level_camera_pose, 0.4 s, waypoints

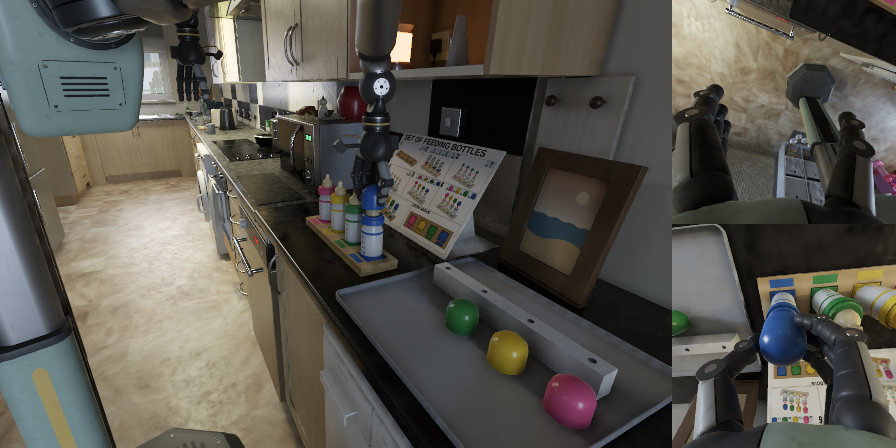R 86 237 779, 0 100 0, -41 0 91, 45, tips 0 -33 144, 23 20 146, 0 30 146, -23 21 146. L -411 31 1102, 0 100 1, 63 1 -77, 126, tips 0 76 145, 23 -74 147, 0 -74 147, -23 -74 147. Base. Camera 1331, 0 37 93, 100 0 0
R521559445500600500459500591045t500500500i500500500m500500500r500500500 L397508526500600501563501423126t500500500i500500500m500500500r500500500 B500500500

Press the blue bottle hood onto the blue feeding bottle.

R521563444500600501459500591032t500526492i500487495m500485496r500486495 L397508526500600500563500423126
